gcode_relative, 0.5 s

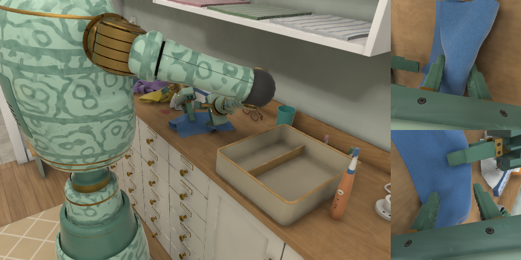R 467 -26 66, 17 76 -63, 13 61 78, 53. L 438 44 27, -11 -61 -79, 14 77 -62, 33. Base. Camera -200 -851 600, 52 70 -49, 81 -58 3

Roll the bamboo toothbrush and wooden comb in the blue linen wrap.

T1 G91 G1 X4.1 Y20.3 Z-14.5
T2 G91 G1 X0.0 Y0.0 Z0.0 A0.0 B0.0 C0.0 S29.0
